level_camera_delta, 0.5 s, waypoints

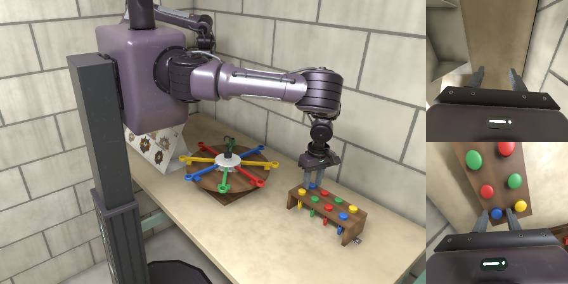R 340 649 893, -1 100 0, -92 -1 -38, 40. L -36 473 1433, 0 100 0, 84 0 55, 56. Base. Camera 743, 0 47 88, 100 1 0

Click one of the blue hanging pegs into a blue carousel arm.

R500502500501499499460 L500500500500501500500 B500500500
